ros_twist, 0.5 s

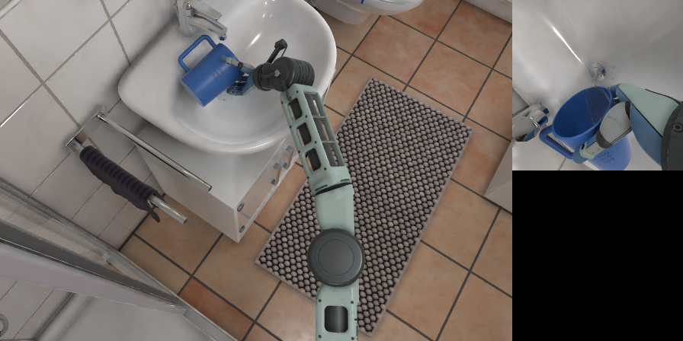R 974 -747 841, 98 20 -4, -1 -13 -99, 81, tips 13 -12 102, 18 94 101, 4 93 104, -10 90 102, -23 89 84. Camera 561 -256 1746, 19 -31 -93, -83 -56 2

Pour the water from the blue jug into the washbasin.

twist: {linear: {x: -0.002, y: -0.002, z: -0.009}, angular: {x: 0.06, y: -0.02, z: 0.00}}
gripper: {position: 0.078}
thumb: {thumb_x: 0.000, thumb_y: 0.000, thumb_z: 0.000}
index: {index_x: 0.000, index_y: 0.000, index_z: 0.000}
middle: {middle_x: 0.000, middle_y: 0.000, middle_z: 0.000}
ring: {ring_x: 0.000, ring_y: 0.000, ring_z: 0.000}
little: {little_x: 0.000, little_y: 0.000, little_z: 0.000}
